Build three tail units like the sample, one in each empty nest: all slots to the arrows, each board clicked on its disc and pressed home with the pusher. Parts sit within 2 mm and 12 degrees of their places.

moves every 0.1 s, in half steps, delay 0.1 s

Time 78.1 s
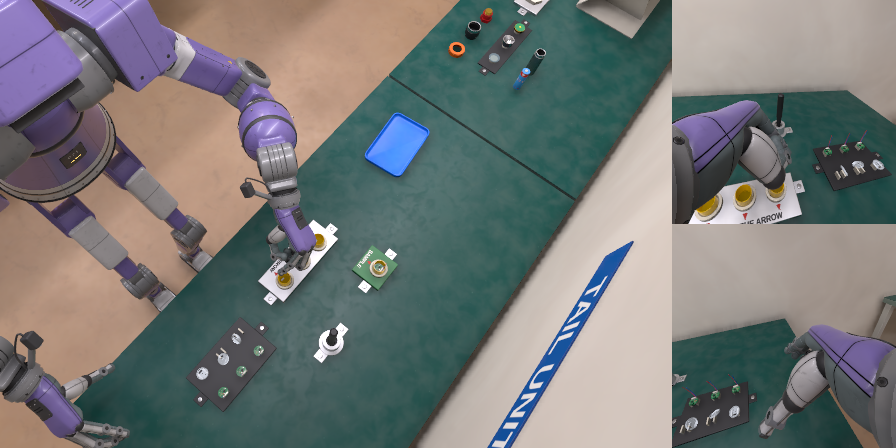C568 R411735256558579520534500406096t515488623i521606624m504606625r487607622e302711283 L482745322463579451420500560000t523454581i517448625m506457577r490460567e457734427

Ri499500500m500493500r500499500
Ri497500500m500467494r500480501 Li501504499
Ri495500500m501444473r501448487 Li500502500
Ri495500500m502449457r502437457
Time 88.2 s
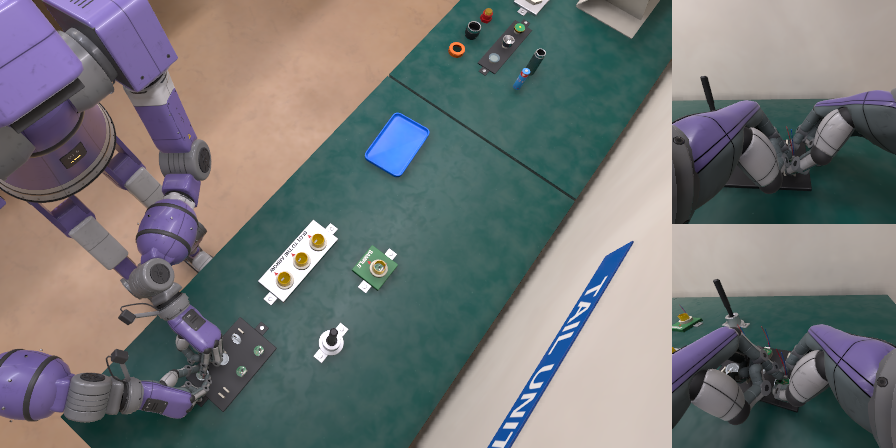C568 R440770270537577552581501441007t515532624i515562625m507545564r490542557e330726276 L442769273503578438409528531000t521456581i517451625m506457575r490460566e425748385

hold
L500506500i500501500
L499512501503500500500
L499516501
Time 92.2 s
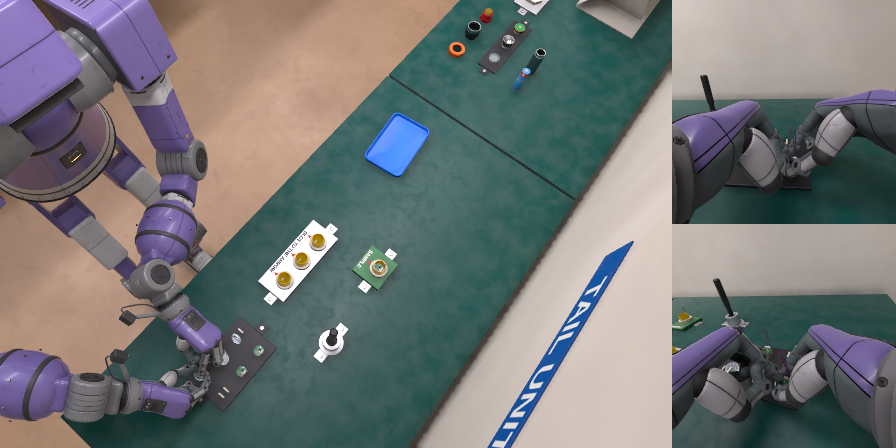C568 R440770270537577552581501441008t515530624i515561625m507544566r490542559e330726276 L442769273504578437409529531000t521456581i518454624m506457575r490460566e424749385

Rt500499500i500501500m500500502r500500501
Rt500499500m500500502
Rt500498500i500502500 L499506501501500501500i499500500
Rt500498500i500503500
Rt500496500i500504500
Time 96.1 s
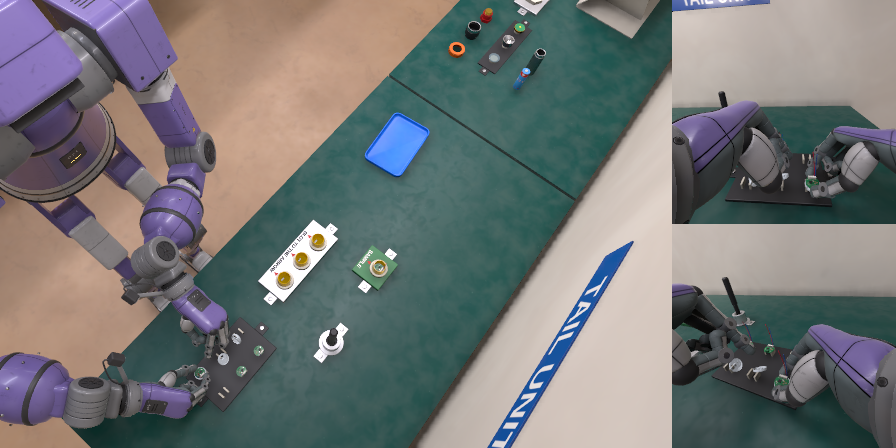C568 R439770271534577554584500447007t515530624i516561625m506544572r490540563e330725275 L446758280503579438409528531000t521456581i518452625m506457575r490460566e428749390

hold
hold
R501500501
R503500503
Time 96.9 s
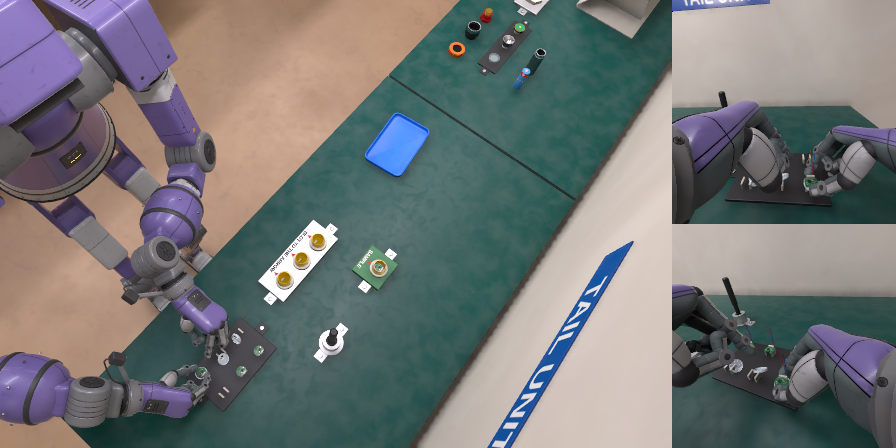C568 R440770271535577554585499447007t514531624i516561626m506544570r490540561e331725276 L446758280503579438409528531000t521456581i518452625m506457575r490460566e428749390

R503502497
Rt502506499m500500499r500501499
hold
hold
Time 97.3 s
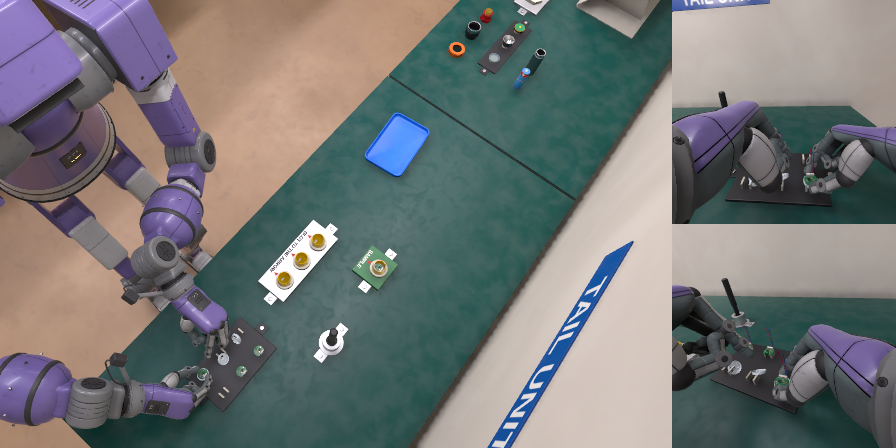C568 R441770270535577554584499446007t515531624i516561626m506544569r490541560e331726276 L446758280503579438409528531000t521456581i518452625m506457575r490460566e428749390

hold
hold
hold
hold
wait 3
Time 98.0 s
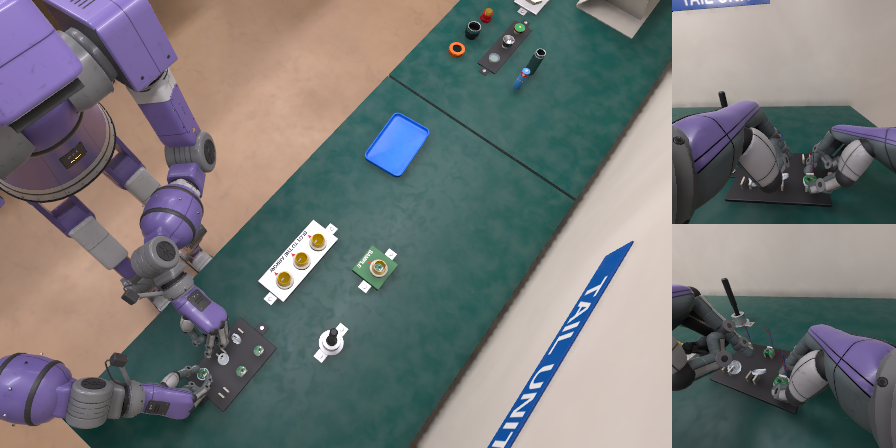C568 R441770270535577554584499446007t516531625i516562626m506544569r490541560e331726276 L446758280503579438409528531000t521456581i518452625m506457575r490460566e428749390

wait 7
Rt499506499
hold
hold
L493516490
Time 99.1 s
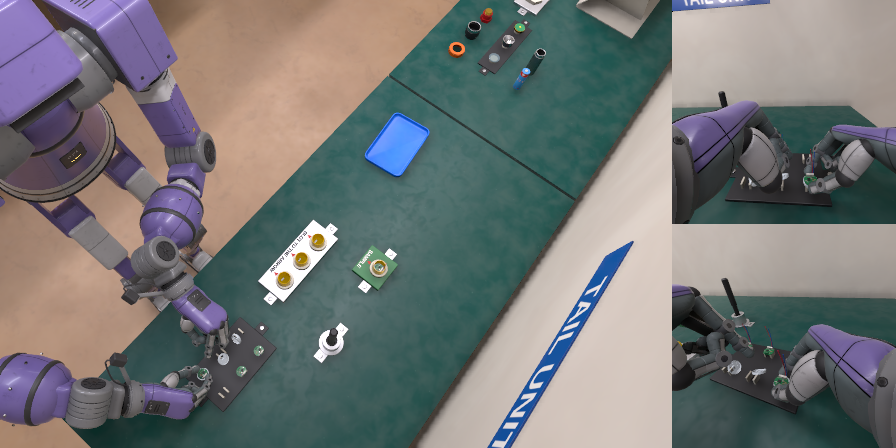C568 R441770270535577554584499446007t515531625i516562626m506544569r490541560e331725276 L446758280503579438409528531000t521456581i518452625m506457575r490460566e428749390

L487532480
Rt500506498m500500499 L481540474
Rt500507498 L481536474
Ri501493498 L485530478e498496483
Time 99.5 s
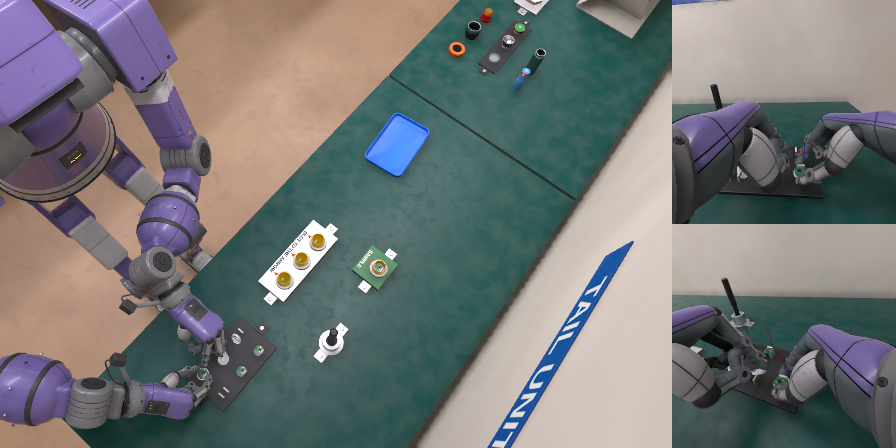C568 R441770270535577554584499446007t515531625i516562626m506544568r490541560e331725275 L443766275503579439409528531000t521456581i518452625m506457575r490460566e424749387

Rt501508498m500500499r500500499 L488524484e509494486
Rt501509498i501492498m500500498r500501498 L495518491e514494492
Rt500506498i500494498 L499514496e514496495
Rt500506499i500495499r499500500 Le510498499
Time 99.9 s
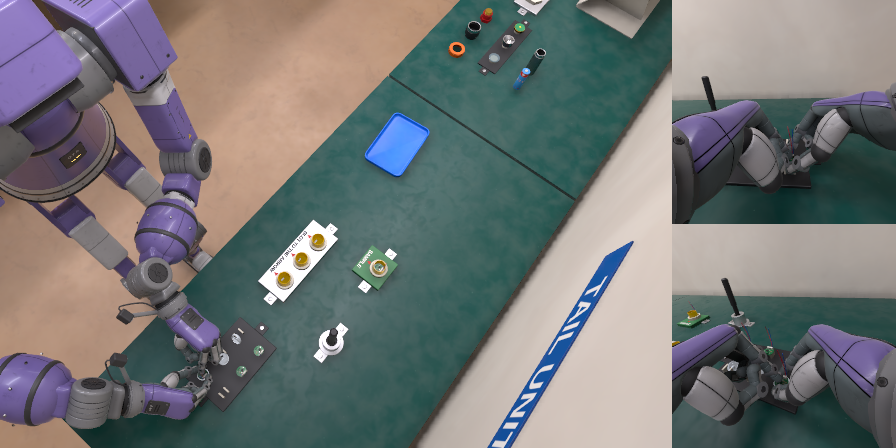C568 R441770270535577554584499446007t515531625i516562626m506544567r490542559e331725276 L442769273503579438409528531000t521456581i518453624m506457575r490460566e427748385

Rm500500501r500499501
Li499499500
hold
Ri501493498r500500501
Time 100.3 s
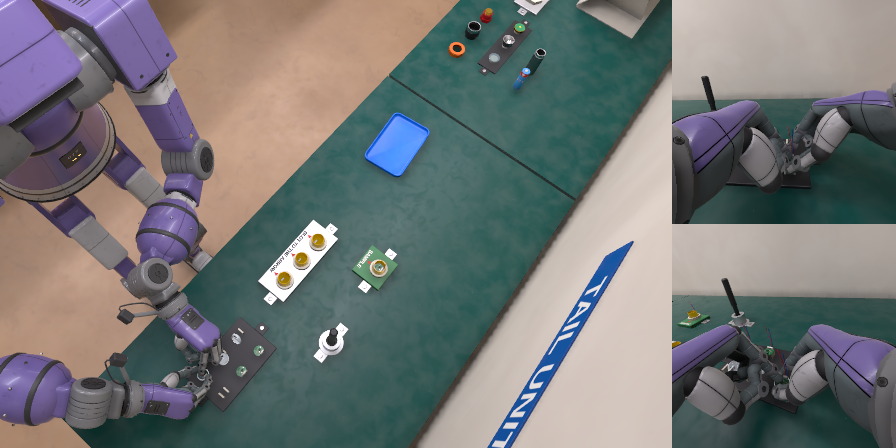C568 R441770270535577554584499446007t515531625i515562626m506544567r490541559e331725276 L442768273503578438409528531000t521456581i517452624m506457575r490460566e427748385

Rt500507498 Li499499500
Ri501492498m500500499r500501500 Li499498501
Rt500508497i501491497r500501498 Li499497501
Rt501509498i502490497m500500498 Li499498501
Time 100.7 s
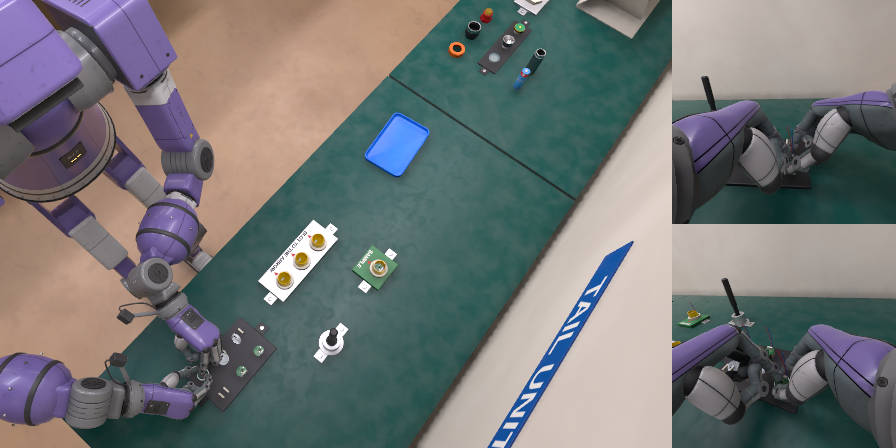C568 R441770270535577554584499446006t515532624i515562626m506544566r490542559e331725276 L441768273503578438409528531000t521456581i517452625m506457575r490460566e427748385

Rm500501498r500501498 Li499500500
Rm500501498
Rt500506498i501492498m500500499r500500499
Rt499505498i500494498m500499501r500499501 L500500500
Rm500499502 L499498501
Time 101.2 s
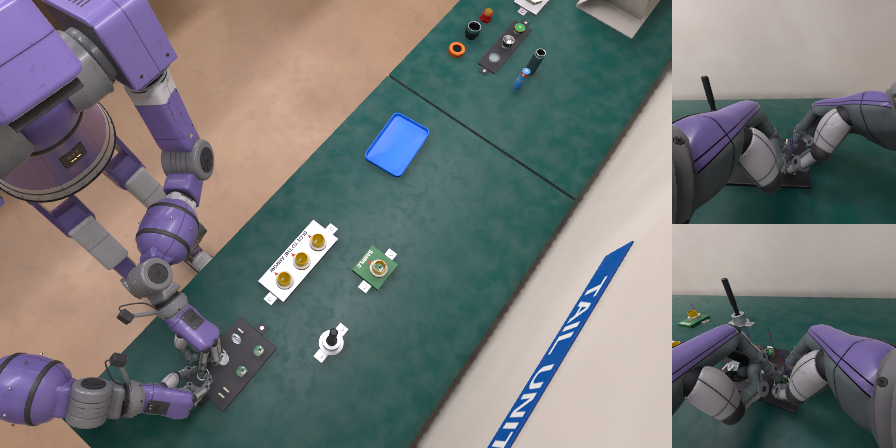C568 R441770270535577554584499446007t515531624i516562626m506544565r490542558e331725276 L441768273503579438409528531000t521456581i517452625m506457575r490460566e427748385

Rt500505499m500500502r500499502 L499500501
Rm500500502 L497504503i500501500
L499506501
L499508501i500501500
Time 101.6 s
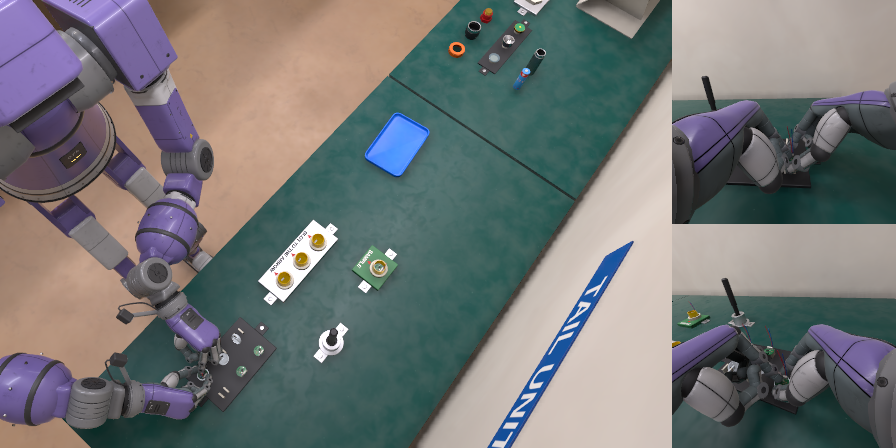C568 R441770270535577554584499446007t515531625i515562626m506544567r490541559e331725276 L441769274503578438409528531000t521456581i517451625m506457575r490460566e427748386

L500508500
hold
L500508500i500502499
hold
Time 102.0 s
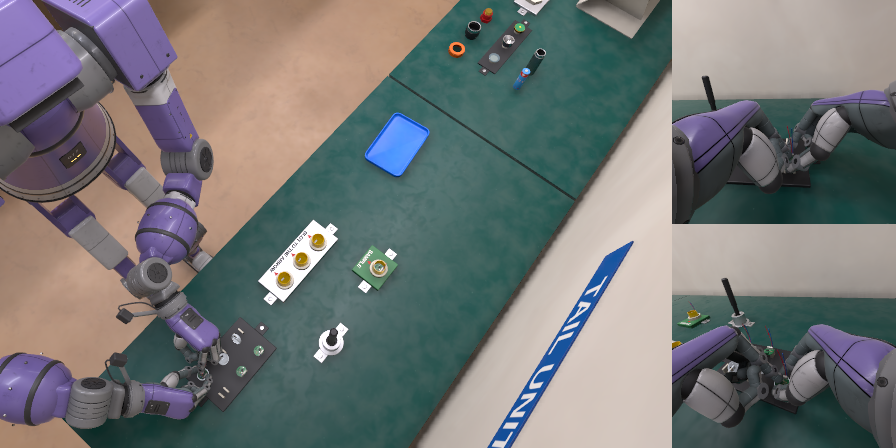C568 R441770270535577554584499446007t515531625i515562626m506544567r490541559e331725276 L441769273503578438409528531000t521456581i517452624m506457575r490460566e427748386

Li500501500
hold
hold
hold
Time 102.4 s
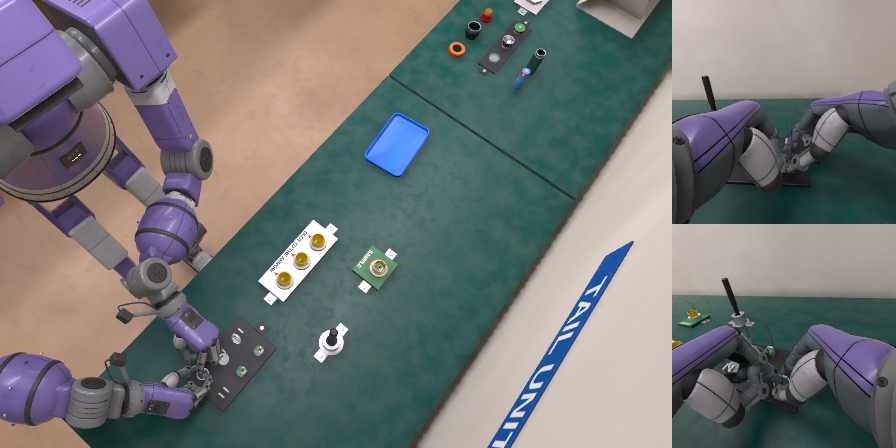C568 R441770270535577554584499446007t515531625i515562626m506544567r490541559e331725276 L441769273503578438409528531000t521456581i518453624m506457575r490460566e427748386

hold
Li500498501
hold
Li499498501
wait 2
Li499498501
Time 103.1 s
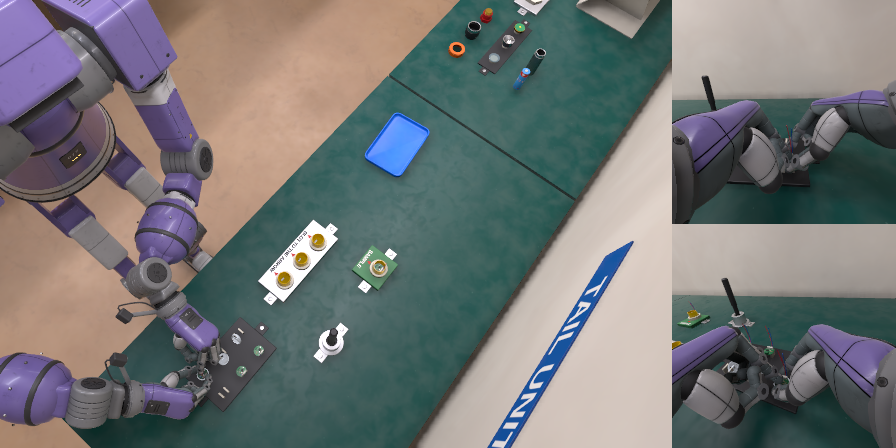C568 R441770270535577554584499446007t515531625i515562626m506544567r490541559e331725276 L441769273503578438409528531000t521456581i517453624m506457575r490460566e427748386

hold
hold
hold
Li500499500
hold
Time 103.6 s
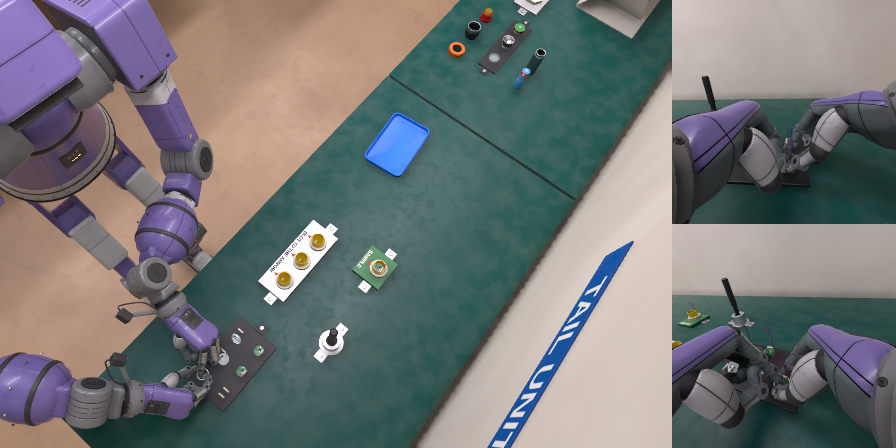C568 R441770270535577554584499446007t515531625i515562626m506544567r490541559e331725276 L441768273503578438409528531000t521456581i517452624m506457575r490460566e427748386

Li499498501
Li499496501
hold
Li499497501
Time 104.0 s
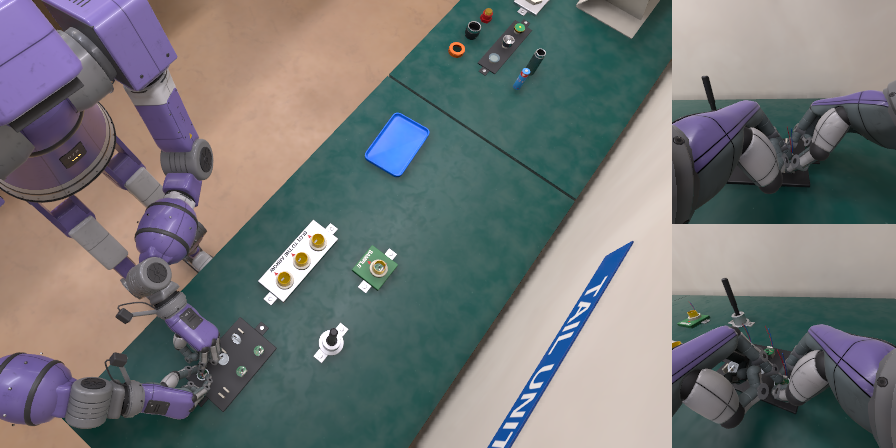C568 R441770270535577554584499446007t515531625i515562626m506544567r490541559e331725276 L441768273503578438409528531000t521456581i517451624m506457575r490460566e427748386

Li499495502
Li500501500
Li500499500
Li500501499
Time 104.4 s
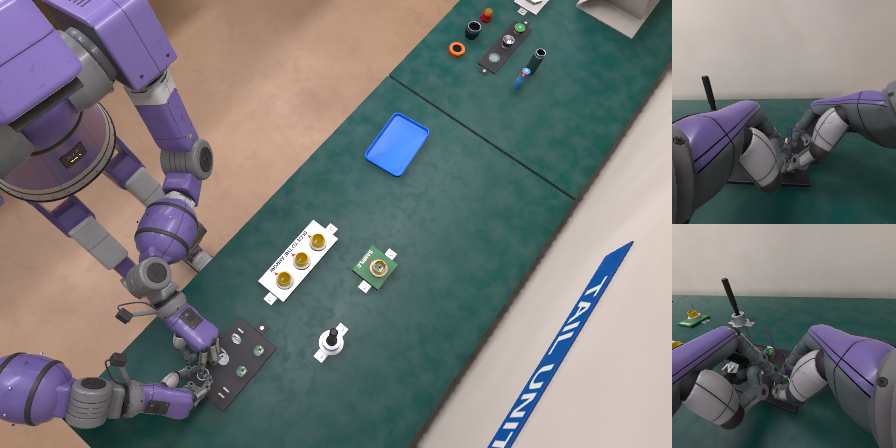C568 R441770270535577554584499446007t515531625i515562626m506544567r490541559e331725276 L441769273503578438409528531000t521456581i517451625m506457575r490460566e427748386

Li499500500
Li499497501
Li499497501
Li500501500
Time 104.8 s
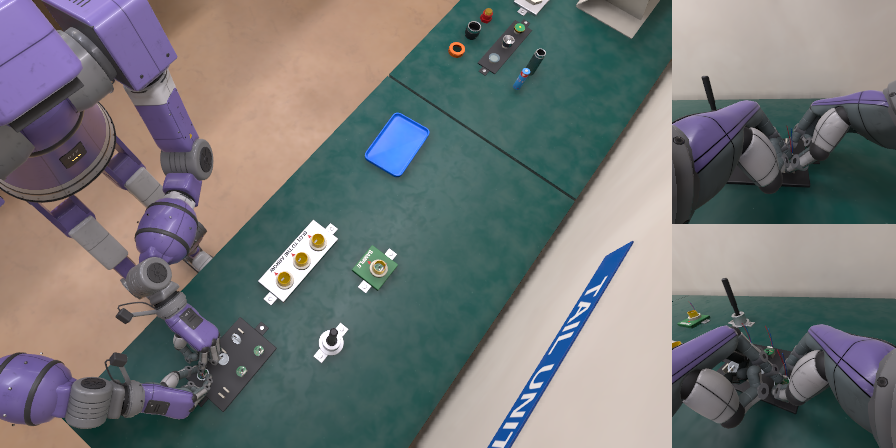C568 R441770270535577554584499446007t515531625i515562626m506544567r490541559e331725276 L441768273503578438409528531000t521456581i517451625m506457575r490460566e427748386

L501514501i500499500
L501518501i499500500
L501520501i500501499
L500522500i499499500
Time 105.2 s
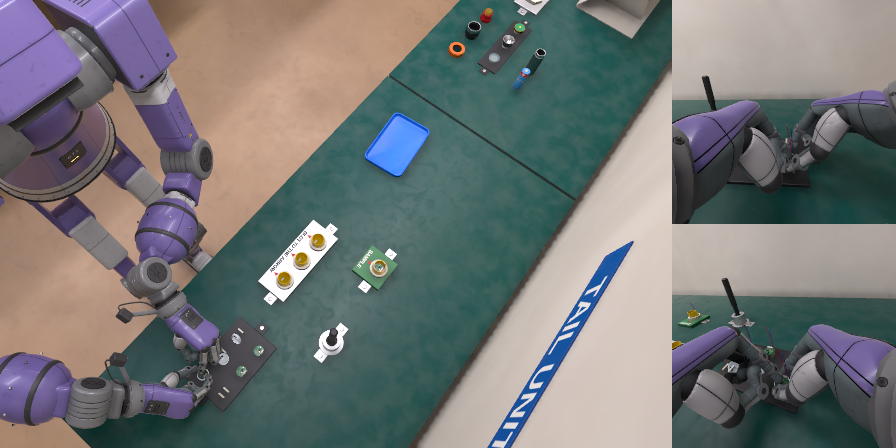C568 R441770270535577554584499446007t515531625i515562626m506544567r490541559e331725276 L441769273504578437409529531000t521456581i517452624m506457575r490460566e426748386

L501524501i500499500
Li499497501
L501524501i500503499
L501524501506498500500i499499500
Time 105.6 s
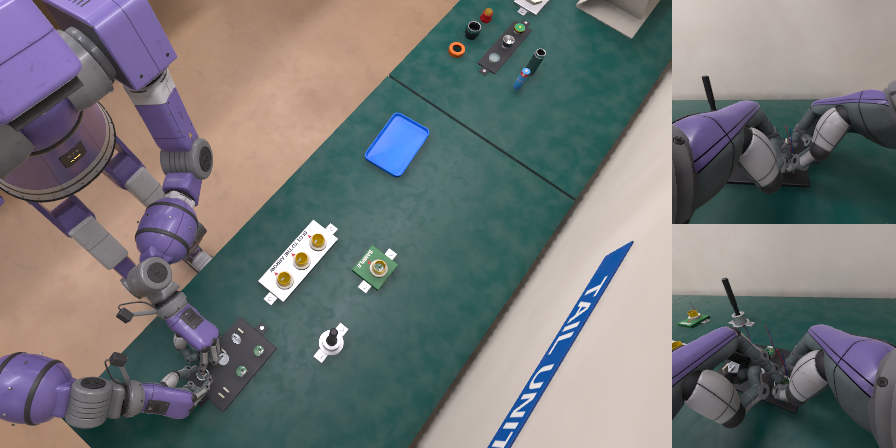C568 R441770270535577554584499446007t515531625i515562626m506544567r490541559e331725276 L441769273504577437409529531000t521456581i517452624m506457575r490460566e426748386

Li501505498
L499524501i500501499
Li500501500
L499524501i501507497
Li500504499
Li501506498
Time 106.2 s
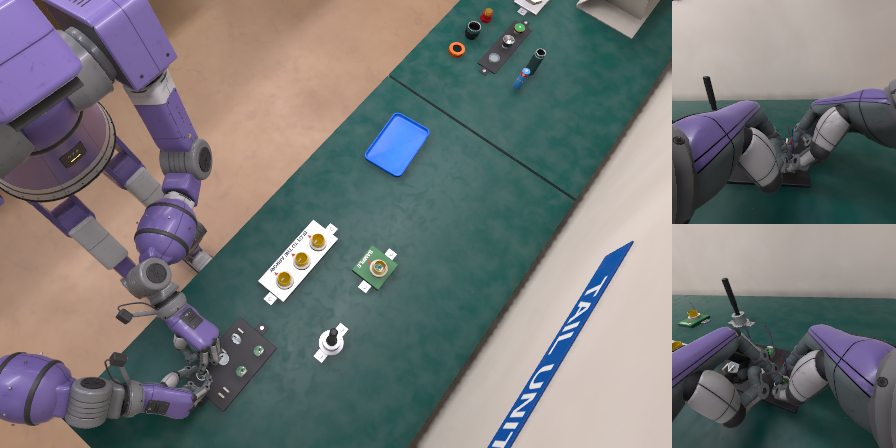C568 R441770270535577554584499446007t515531625i515562626m506544567r490541559e331725276 L441769273505578437409529530000t521456581i517453624m506457575r490460566e426748386

L500520503i501507497
L505502509i502509496
L514478517i502510495
L527448535503500503500i501508496
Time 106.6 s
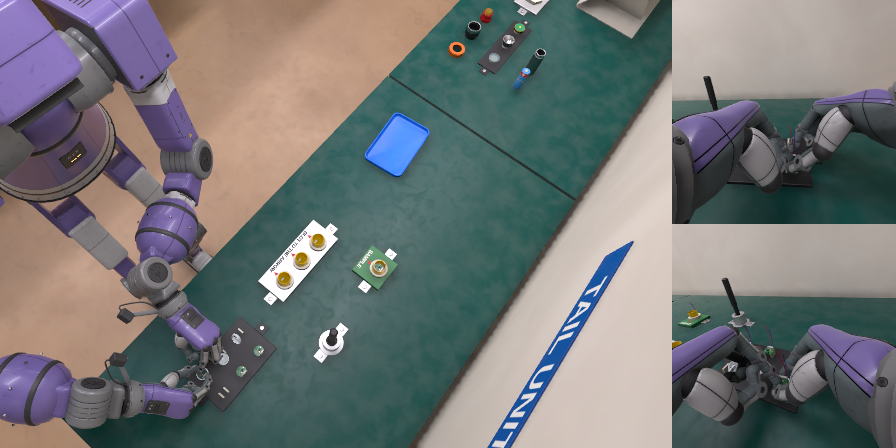C568 R441770270535577554584499446007t515531625i515562625m506544567r490541559e331726276 L442768275504579439409528530000t521456581i519461620m506457575r490460566e427748387

R501498501t499507498r500500501 L542430551501498504500i499498501e537498534
R505480509 L556436565501496507500i498492504e544498544
R516460520 L560444570501494507500i498491504e544496550
R534452542499502501500 L561454577501494507500i498493503e542494554
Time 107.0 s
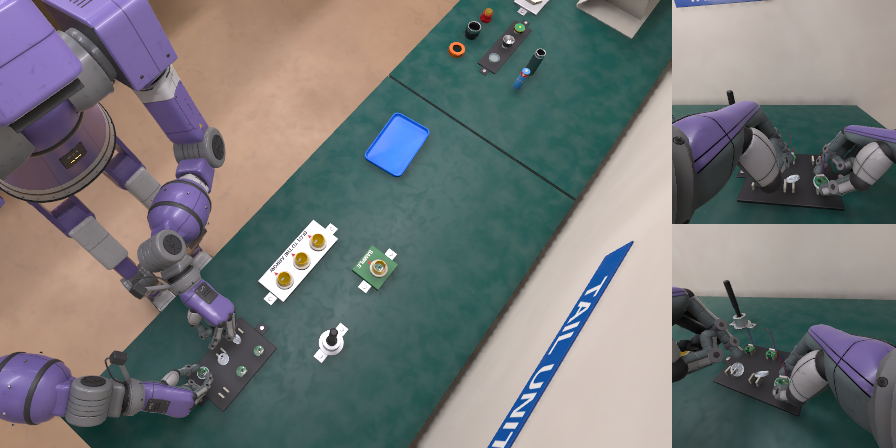C568 R442766272535577554584499446007t514531624i515562625m506544567r490541560e332725275 L453754288502579439407524528000t521456581i518456623m506457575r490460566e435748395

R553456565497502503500 L564460583503494509500e542490562
R565474581496502504500 L564472586501494510500e539488571
R571490587496502504500 L564478588500494508500e537484578
R568502587497502503500 L561490588501496507500e533482585
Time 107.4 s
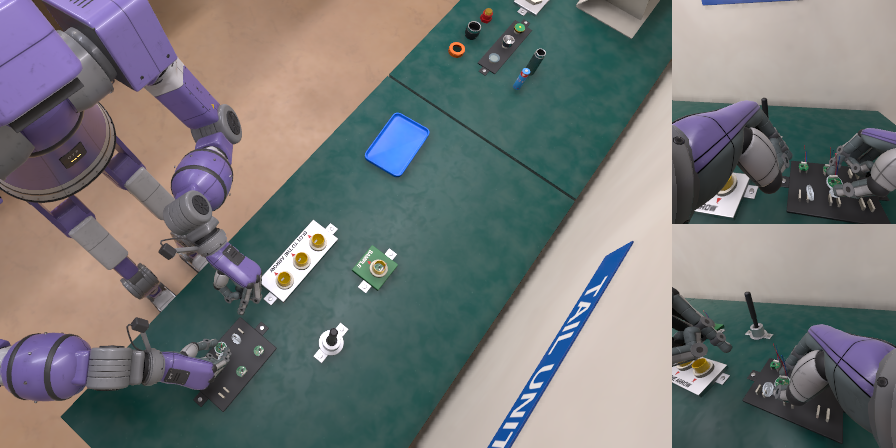C568 R454761287534579551584500445007t514531624i515562625m506544567r490541560e342731279 L465747305500580440405518524000t521456581i517452624m506457575r490460566e443745410

R569500589496502501500 L562494593503496509500e531474592
R569500586496502501500 L559496592503494509500e527466593
R572502589497502503500 L561496594501494507500e525458597
R571502590496502504500 L561496594500494508500e522450600
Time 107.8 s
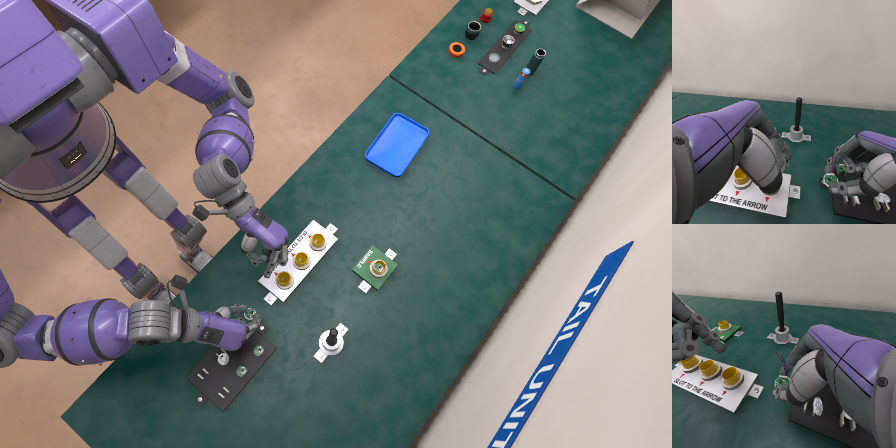C568 R471761308533581549583500444007t514531624i515562625m506544567r490541560e359739288 L480746327497580440403512521000t521456581i517452624m506457575r490460566e449739429

R569502589 L561498591501494510500e518442598
R569500586496502501500t502506499m500500501 L561498591500494508500e514434594
R568502584494502503500 L561498591501494507500e510426592
R569502589 L561498594501494507500e507416589
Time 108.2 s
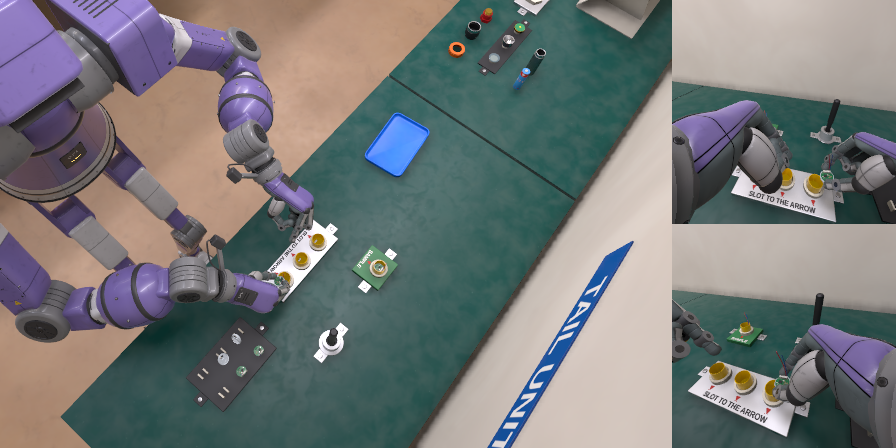C568 R483761324532583546582500443007t515531625i515562625m506544568r490541560e376742301 L490746344495580440402506517000t521456581i517452624m506457575r490460566e452725450

R568500587497502503500t501507498 L559496592501494507500
R567502586497502503500t500508498i501493498m500500499r500500499e576480552 L557498590500494508500
R561502577496502501500t500509498i501492498m500500498r500501498e574466526 L552496582500494508500
R548508557496502501500t501509498i502491498m500500497e558466506 L545496565
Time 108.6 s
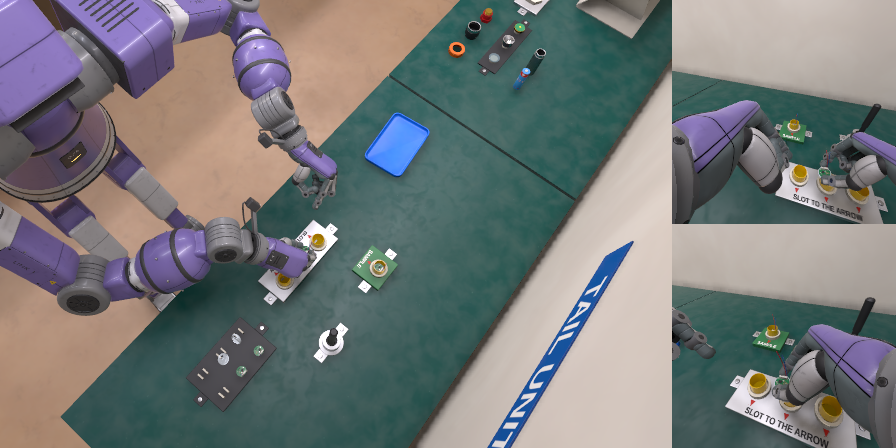C568 R498761343531585543581500442006t514531625i515562626m507544567r490542559e392738311 L503744364492580440401500513000t521456581i517452624m506457575r490460566e452707465

R529514533r500501498e537476498 L531498545501498504500
R511512515m500501498e516488496 L516500523
Rt501506498i500493498
Rt501505499i500495499m500500501r500499501
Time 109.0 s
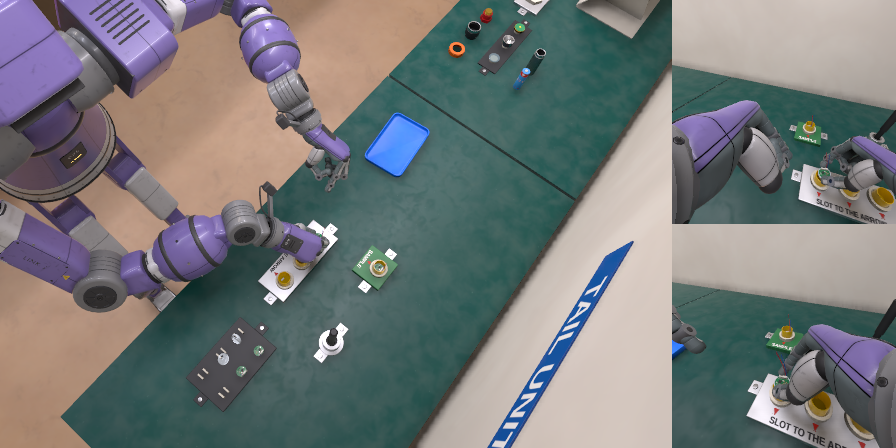C568 R501763346531585543581500442007t514531625i516562626m507545565r490543558e397734311 L506744369491580440401499513000t521456581i517452624m506457575r490460566e451701468

Rm500499502
Rm500499503r500499502
hold
hold
R500504500
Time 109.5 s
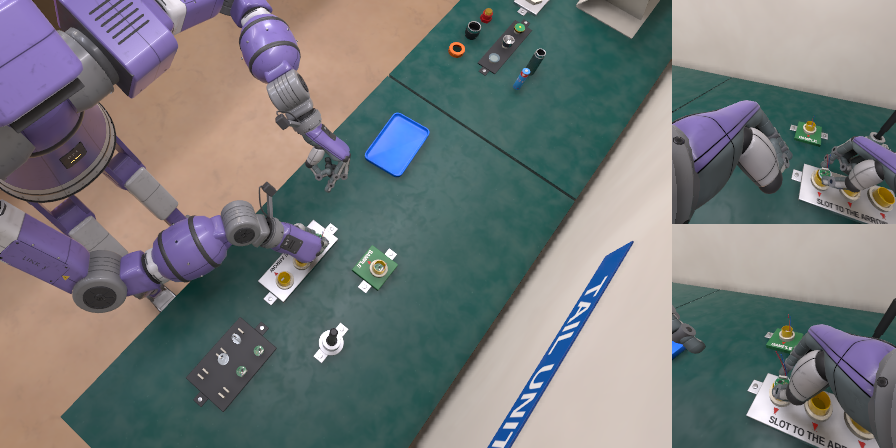C568 R501763346531585543581500442007t514531625i516562626m507544567r490541560e396734311 L506744369492580440401499512000t521456581i517452624m506457575r490460566e451702468

R501506499e503494492
R500508500e505492485
R500506500e505490485
R501504501e505492487
